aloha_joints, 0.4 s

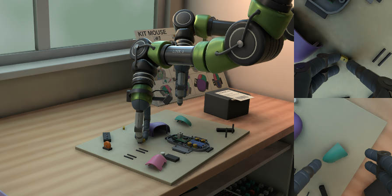R joints -18 21 72 39 -100 81, 532 -1 92, 0 0 -100, 52 -86 0, 71, tips 0 -44 146, 12 43 146, -12 43 147. L joints -7 15 68 -33 -107 -57, 516 225 26, 0 0 -100, -49 87 0, 10, tips 0 14 145, 12 -13 147, -12 -12 146. Torso joints 698. Base. Camera -137 1069 457, 58 -77 -29, -79 -61 3
[-0.122, 0.268, 1.184, -0.573, -1.859, -0.988, 0.08, 0.000, 0.014, 0.145, 0.012, -0.013, 0.147, -0.012, -0.012, 0.146, -0.318, 0.359, 1.250, 0.686, -1.739, 1.417, 0.56, 0.000, -0.044, 0.146, 0.012, 0.043, 0.146, -0.012, 0.043, 0.147, 0.698, 0.000, 0.000, 0.000]

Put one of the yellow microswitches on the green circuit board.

[-0.123, 0.268, 1.185, -0.574, -1.860, -0.988, 0.03, 0.000, 0.011, 0.145, 0.012, -0.009, 0.146, -0.012, -0.010, 0.146, -0.318, 0.358, 1.251, 0.686, -1.739, 1.417, 0.56, 0.000, -0.044, 0.145, 0.012, 0.044, 0.146, -0.012, 0.044, 0.147, 0.698, 0.000, 0.000, 0.000]
